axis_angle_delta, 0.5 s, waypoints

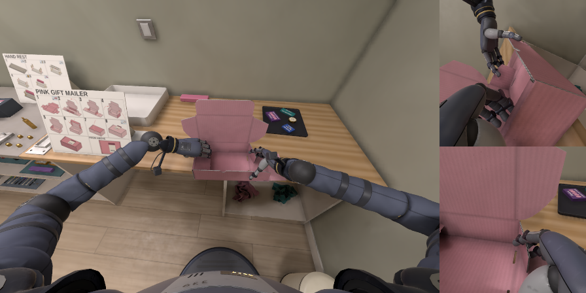R 485 -137 851, 12 58 -81, 99 -16 3, 96, tips 15 -15 121, 25 109 122, 2 118 120, -12 106 121, -28 104 102. L 533 83 850, 42 -29 -86, 16 96 -24, 52, tips 15 -13 124, 21 -82 126, 4 -78 125, -13 -76 122, -27 -78 109. Base. Head 0 49. Camera 127 0 1374, 66 0 -75, 0 -100 0

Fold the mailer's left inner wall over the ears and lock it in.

right position: 0.1 0.0 -0.5; rotation: 0.14 0.99 0.03 1.1; thumb: 0.0 0.1 0.0; index: -0.4 0.0 0.0; middle: 0.2 -0.7 0.2; ring: 0.0 0.0 0.0; little: 0.0 0.0 0.0
left position: 0.2 0.6 -0.7; rotation: 0.57 -0.78 0.25 9.6; gripper: 2.6; thumb: 0.0 -0.9 0.0; index: -0.1 0.9 0.0; middle: 0.0 0.5 0.0; ring: 0.0 0.7 -0.1; little: 0.0 0.6 0.0
base: 0.0 0.0 0.0
